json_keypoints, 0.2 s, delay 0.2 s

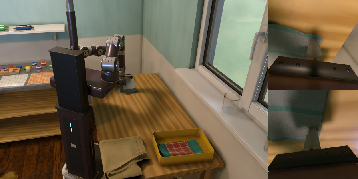R 409 -109 15, 0 0 -100, -71 -70 0, 0. L 607 18 16, 9 -2 -100, 81 59 6, 0. Base. Camera -1283 -915 1074, 81 33 -49, 38 -92 1
{"right": {"points": [409.0, -109.2, 135.0, 416.0, -101.7, 15.0, 401.7, -115.7, 15.0]}, "left": {"points": [596.2, 20.5, 135.4, 615.0, 23.7, 16.5, 598.9, 11.9, 15.3]}, "base": [0.0, 0.0, 0.000]}

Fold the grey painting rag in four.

{"right": {"points": [404.1, -111.1, 134.2, 411.3, -103.6, 14.2, 396.6, -117.3, 14.2]}, "left": {"points": [598.4, 20.9, 134.2, 617.6, 24.2, 15.4, 601.4, 12.4, 14.1]}}
